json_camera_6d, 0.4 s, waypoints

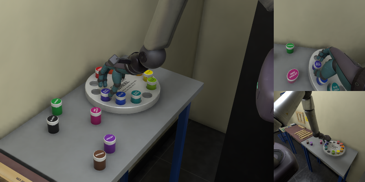R -96 -8 1210, -35 78 52, -49 -62 61, 37, tips 15 21 124, 24 73 125, 6 73 125, -10 41 58, -22 42 51. Camera 1612, 5 -83 -56
{"arm": {"position": [-0.096, -0.008, 1.210], "rotation": [-0.798, 0.044, -0.602, -0.494, -0.621, 0.609], "gripper": 0.037, "thumb": [0.015, 0.021, 0.124], "index": [0.024, 0.073, 0.125], "middle": [0.006, 0.073, 0.125], "ring": [-0.010, 0.041, 0.058], "little": [-0.022, 0.042, 0.051]}}

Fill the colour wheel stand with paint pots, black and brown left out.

{"arm": {"position": [-0.082, 0.032, 1.119], "rotation": [-0.628, 0.270, -0.730, -0.707, -0.591, 0.389], "gripper": 0.050, "thumb": [0.015, 0.014, 0.124], "index": [0.024, 0.079, 0.125], "middle": [0.006, 0.079, 0.125], "ring": [-0.010, 0.040, 0.063], "little": [-0.021, 0.039, 0.058]}}
